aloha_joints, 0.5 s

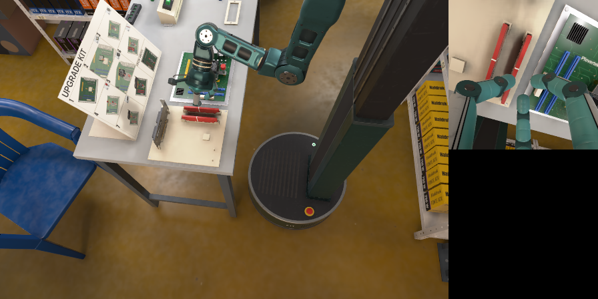R joints 9 2 108 42 -101 94, 423 21 81, 16 0 -99, -9 -100 -2, 24, tips 0 -21 153, 18 10 153, -17 10 153. Torso joints 823. Base. Camera 158 593 968, 15 -39 -91, -98 -18 -9
[0.162, 0.034, 1.887, 0.738, -1.759, 1.649, 0.16, 0.000, -0.021, 0.153, 0.018, 0.010, 0.153, -0.017, 0.010, 0.153, 0.823, 0.000, 0.000, 0.000]

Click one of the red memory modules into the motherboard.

[0.173, -0.119, 1.910, 0.768, -1.554, 1.303, 0.17, 0.000, -0.021, 0.153, 0.018, 0.011, 0.153, -0.018, 0.010, 0.153, 0.823, 0.000, 0.000, 0.000]
